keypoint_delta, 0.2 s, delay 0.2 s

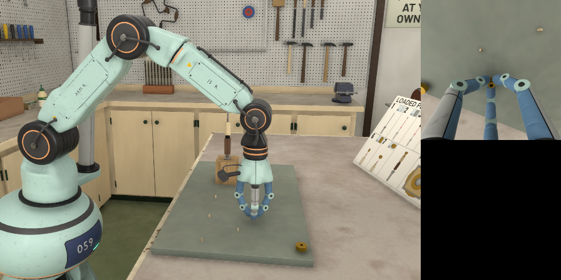R 109 429 859, 0 100 0, 8 0 100, 9, tips 0 -11 146, 10 6 146, -12 7 146. Base. Camera 1397, 0 27 96, 100 0 0

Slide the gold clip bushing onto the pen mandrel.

R492443541503499509499500492t500504499i494497497m507496496 B500500500
